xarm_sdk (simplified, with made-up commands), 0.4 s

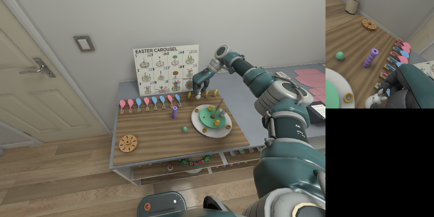R 585 -290 134, -14 -2 -99, -6 100 -1, 5, tips 15 32 124, 16 59 125, 6 44 63, -10 41 57, -22 41 52. Base. Camera 130 -16 619, 61 -9 -79, -15 -99 0
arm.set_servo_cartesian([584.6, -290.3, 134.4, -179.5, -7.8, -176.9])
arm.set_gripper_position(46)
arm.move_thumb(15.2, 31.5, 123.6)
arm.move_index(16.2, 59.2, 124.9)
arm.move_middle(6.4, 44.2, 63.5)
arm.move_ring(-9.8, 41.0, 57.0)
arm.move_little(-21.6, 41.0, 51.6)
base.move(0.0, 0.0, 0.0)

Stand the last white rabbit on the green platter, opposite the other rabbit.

arm.set_servo_cartesian([490.6, -300.1, 126.1, -179.9, -8.5, -135.2])
arm.set_gripper_position(0)
arm.move_thumb(17.2, 41.5, 120.6)
arm.move_index(17.7, 50.5, 122.2)
arm.move_middle(6.4, 44.9, 62.8)
arm.move_ring(-10.2, 43.5, 55.6)
arm.move_little(-21.2, 40.8, 51.5)
base.move(-0.2, 0.0, 0.0)
